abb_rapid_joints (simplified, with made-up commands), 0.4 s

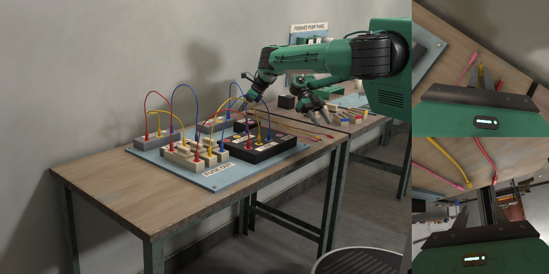R joints 71 21 -95 88 -56 94 -109, 411 -28 61, -81 10 -58, -11 -99 -1, 56. L joints 81 0 -109 45 60 -68 -87, 827 61 34, 47 31 -83, 56 -83 0, 11. Torso joints 611. Base. Camera -567 1284 558, 76 -55 -34, -58 -81 2
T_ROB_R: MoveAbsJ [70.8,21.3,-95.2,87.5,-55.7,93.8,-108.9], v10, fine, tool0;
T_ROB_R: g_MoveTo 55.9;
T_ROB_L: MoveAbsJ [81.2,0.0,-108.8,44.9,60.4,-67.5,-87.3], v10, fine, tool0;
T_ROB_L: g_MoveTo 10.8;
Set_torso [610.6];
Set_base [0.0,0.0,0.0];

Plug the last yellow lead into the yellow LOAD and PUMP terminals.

T_ROB_R: MoveAbsJ [71.0,17.2,-94.5,81.3,-55.3,95.8,-110.3], v80, fine, tool0;
T_ROB_L: MoveAbsJ [81.5,1.6,-102.0,42.7,70.2,-70.2,-98.4], v80, fine, tool0;
T_ROB_L: g_MoveTo 0.0;
